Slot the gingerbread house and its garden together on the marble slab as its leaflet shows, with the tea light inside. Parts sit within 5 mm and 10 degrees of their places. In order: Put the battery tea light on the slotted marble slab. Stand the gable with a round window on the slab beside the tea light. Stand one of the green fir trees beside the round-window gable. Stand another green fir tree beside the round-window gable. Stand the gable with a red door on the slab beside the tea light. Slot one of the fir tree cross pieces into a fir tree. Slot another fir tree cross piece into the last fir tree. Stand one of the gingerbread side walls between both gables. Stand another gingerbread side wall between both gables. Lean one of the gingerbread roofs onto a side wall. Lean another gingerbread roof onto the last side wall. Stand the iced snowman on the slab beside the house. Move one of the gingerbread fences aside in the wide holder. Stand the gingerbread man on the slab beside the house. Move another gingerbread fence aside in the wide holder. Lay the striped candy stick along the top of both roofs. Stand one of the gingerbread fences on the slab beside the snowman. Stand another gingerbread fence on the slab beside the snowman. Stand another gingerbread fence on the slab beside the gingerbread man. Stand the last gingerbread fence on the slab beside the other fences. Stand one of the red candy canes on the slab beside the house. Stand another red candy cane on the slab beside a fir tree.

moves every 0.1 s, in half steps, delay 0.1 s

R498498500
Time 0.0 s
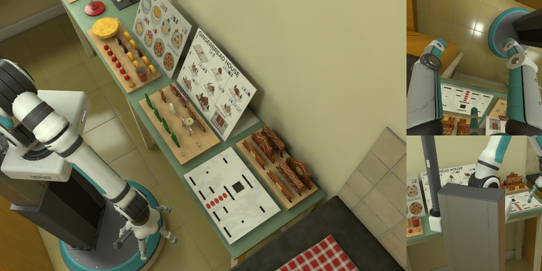C560 R441786326500600500509500600158t500410647i585472647m553573647r447573647l415472647e386647365

B502498500
B508493500
B517485500
B526478500
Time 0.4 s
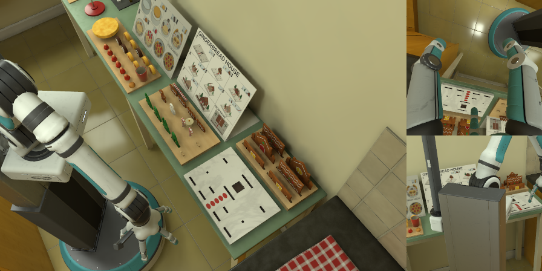C560 R442786324500600500509500600158t500410647i585472647m553573647r447573647l415472647e387647364

B533472500
B539466499
B544461499
B548458500
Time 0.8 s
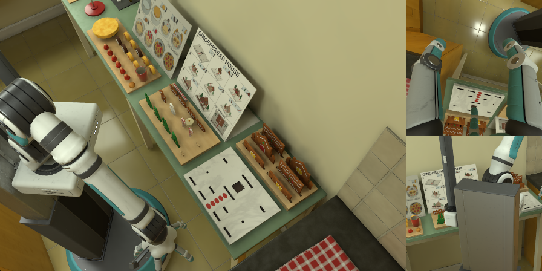C560 R456786310500600500509500600158t500410647i585472647m553573647r447573647l415472647e399647351

B550457500
B551456500
B551457500
B548459500
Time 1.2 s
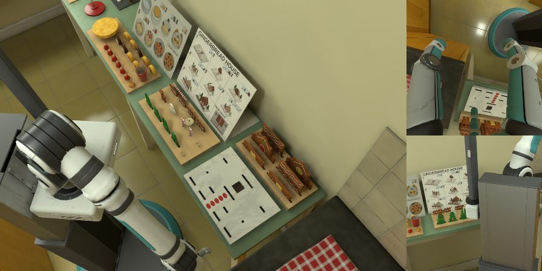C560 R476786289500600500509500600158t500410647i585472647m553573647r447573647l415472647e419647331

B544462499
B539466499
B533471500
B526478500
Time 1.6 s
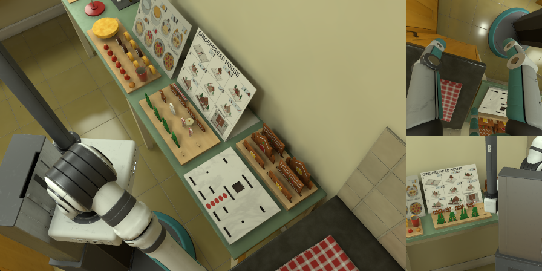C560 R492786271500600500509500600158t500410647i585472647m553573647r447573647l415472647e436647313

B518485500
B509492500
hold
hold
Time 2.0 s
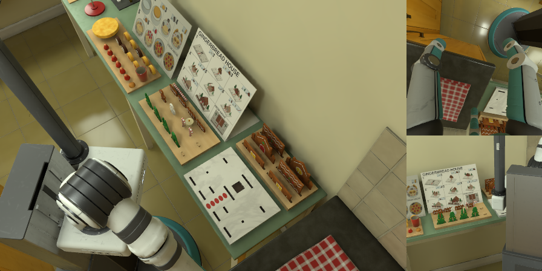C560 R498786265500600500509500600158t500410647i585472647m553573647r447573647l415472647e444647305

hold
hold
hold
Ri502499499l498499499
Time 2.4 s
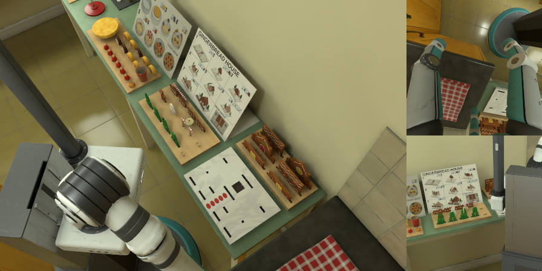C560 R498786265500600500509500600158t500410647i585472647m553573647r447573647l415472647e444647305

Ri510497495l490497495
Ri519494489l481494490
Ri518494489l482494489
Ri516495489l483495487
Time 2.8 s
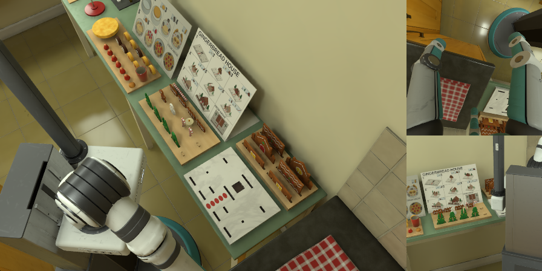C560 R498786265500600500509500600158t500410647i598468640m553573647r447573647l400468640e444647305

Ri512496491
Rl491497492
hold
Rl495498495
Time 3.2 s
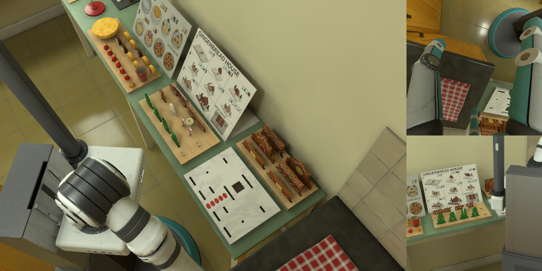C560 R498786265500600500509500600158t500410647i612463630m553573647r447573647l390465632e444647305

R495498507500502500500t500504500m498497500r502497500l498499498
R496500520t500507500m496494500r504494500
R493502541502506502500t500510500m494492500r506492500
R492506567503510506500t500510500m494492500r506492500l499500499
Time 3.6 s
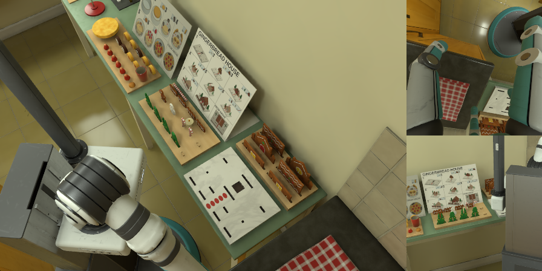C560 R498786268500600500511500599152t500416647i613463629m549568647r451568647l388463630e444647306

R489508589503514506500t500509500m494492500r506492500
R487512605503516508500t500506500m494492500r506492500
R486512613505518509500t500505500m494491500r506491500
R486512615505518509500t500505500m494491500r506491500
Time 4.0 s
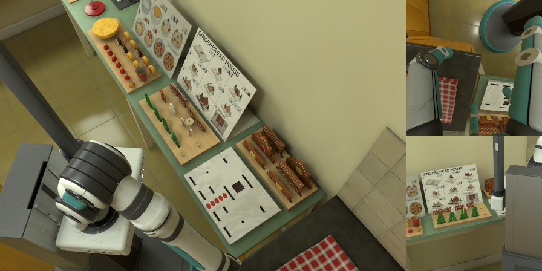C560 R496789288494600502521499598128t500427647i613463629m542558647r458558647l389464631e444645312

R486512613505518507500t500507500m494491500r506491500
R486512613507518507500t500508500m493491500r507491500
R486512613507518507500t500508500m493491500r507491500
R486512613507518507500t500508500m493491500r507491500
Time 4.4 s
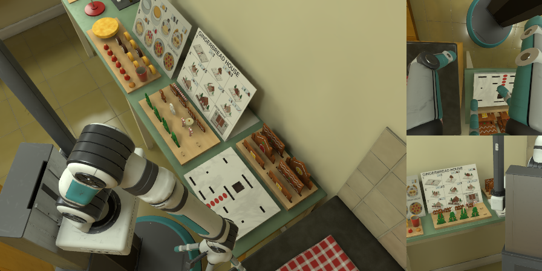C560 R493792313489599507535498594105t500435647i613463629m534547647r466547647l389464631e446644321

R488512613509518507500t500508500m493491500r507491500
R488512613509518507500t500508500m493491500r507491500
R486512613509518507500t500508500m493490500r507490500
R486512613509518507500t500509500m493490500r507490500
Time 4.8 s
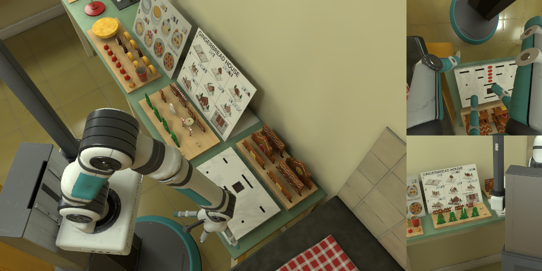C560 R490794337484598512547496588080t500445647i613463629m526536647r474536647l389464631e448645329

R486512611509518505500t500510500m496494500r504494500
R488512611509518505500t500511499m497495499r503495499
R486512613511518505500t500511499m497496499r503496499
R488510613511518505500t500511500
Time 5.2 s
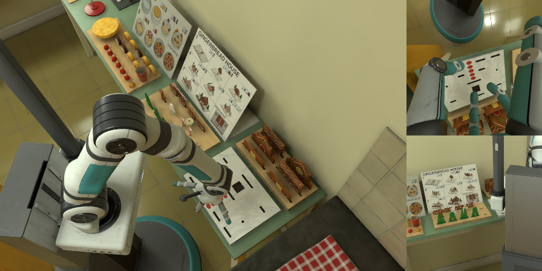C560 R487797362482596519558495581058t500458647i613463629m521528647r479528647l389464631e451647339

R488510611509518505500t500503499i499500501m497497499r503497499
R488512611509518505500t500512495i497501503m492489495r508489495l501500501
R486512613512518503500t500502500i500501500m500500501r500500501l498499498
R488510613512518503500t500501500i501500499m500500501r500500501l498499498
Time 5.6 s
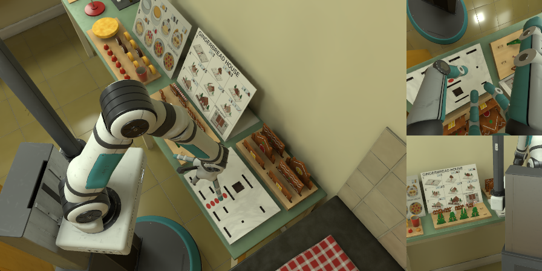C560 R484800386481594527569493572039t500470644i612464630m515521644r485521644l389464631e453650350

R488510611512518503500t500508498i499500501m497495498r503495498l501500500
R488512611512518503500t500500502i503499497m502503501r498503501l499500499
R488512613512518503500t500498502i503499497
R488512613512520503500
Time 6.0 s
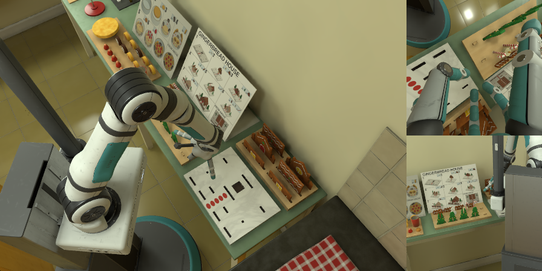C560 R482803411482592536578491562039t500472645i611464631m516522645r484522645l388464630e454654361

R488510613512520503500
R488510613512518501500
R488510613512518501500
R488510613512518501500
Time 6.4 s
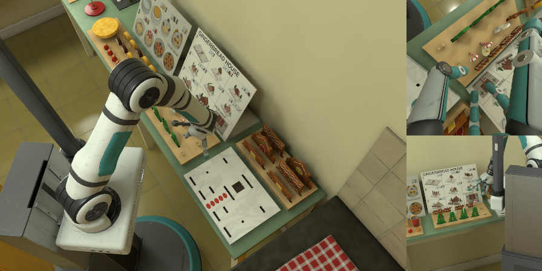C560 R479806436486589544586489550047t500468646i611464631m518526647r482526647l387463629e453660373

R488510613512518501500
R488512613512518501500
R488510611512518501500
R489510609512518499500
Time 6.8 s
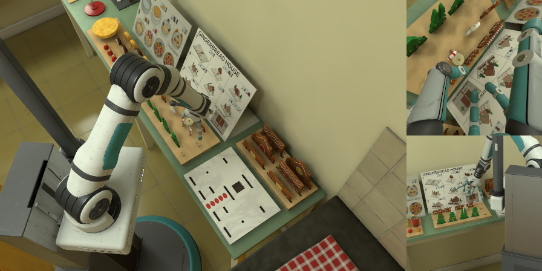C560 R476809460490585551592488537047t500468646i611464631m518526647r482526647l387463629e450667385

R490510594510516499500
R493514574508512499500
R496512546506508499500
R499512522
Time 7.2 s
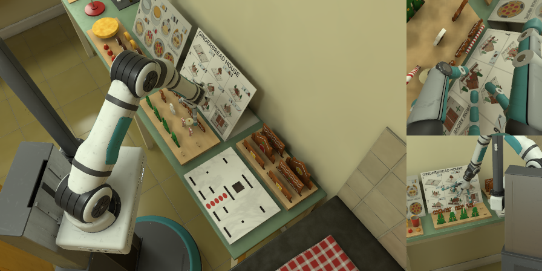C560 R474812479495582557595487527047t500468646i611464631m518526647r482526647l387463629e447674394

R501508506
R502506500
R500500500
hold
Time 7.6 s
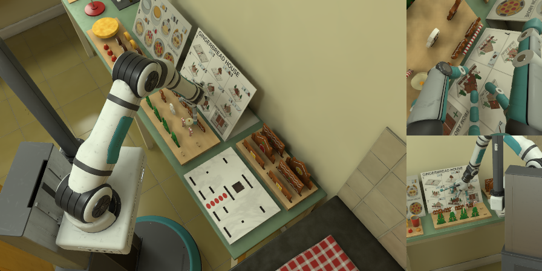C560 R474814481496582558596486526047t500468646i611464631m518526647r482526647l387463629e447677396

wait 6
R497496496
hold
hold
hold
